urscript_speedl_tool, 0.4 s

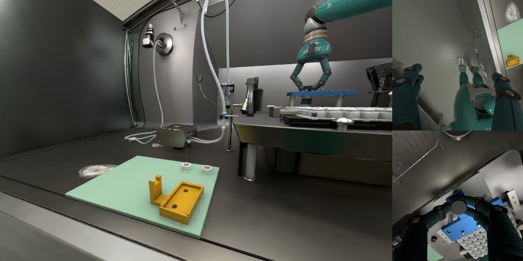R 417 -60 510, 2 100 -1, 67 -2 -74, 21, tips 0 -19 145, 12 19 146, -12 19 145. L -338 -157 -22, 0 100 0, 71 0 71, 126, tips 0 75 145, 12 -74 147, -12 -74 147. Base. Head -45 12. Camera 1091, 0 21 98, 100 0 0

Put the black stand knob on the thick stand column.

speedl(in_tool([0.002, 0.000, 0.001, -0.04, -0.03, 2.20]), a=5) # right
rq_move(243) # right
set_thumb([0.000, 0.000, 0.000]) # right
set_index([0.000, 0.000, 0.000]) # right
set_middle([0.000, 0.000, 0.000]) # right
speedl(in_tool([0.000, 0.000, 0.000, 0.00, 0.00, 0.00]), a=5) # left
rq_move(0) # left
set_thumb([0.000, 0.000, 0.000]) # left
set_index([0.000, 0.000, 0.000]) # left
set_middle([0.000, 0.000, 0.000]) # left
set_base([0.000, 0.000, 0.000])
set_head([0.00, 0.00])
